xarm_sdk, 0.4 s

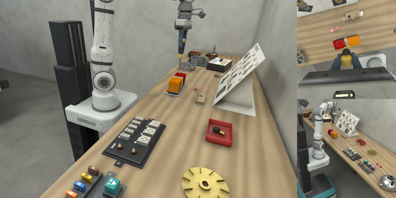R 394 238 261, 1 0 -100, -14 -99 0, 31. Base. Camera 609 -700 423, -34 82 -46, 91 40 3
arm.set_servo_cartesian([393.8, 237.9, 261.3, -179.9, -0.4, -8.3])
arm.set_gripper_position(239)
base.move(0.0, 0.0, 0.0)

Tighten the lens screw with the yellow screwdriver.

arm.set_servo_cartesian([394.0, 237.8, 261.5, -180.5, -0.1, 47.4])
arm.set_gripper_position(0)
base.move(0.1, 0.0, 0.0)
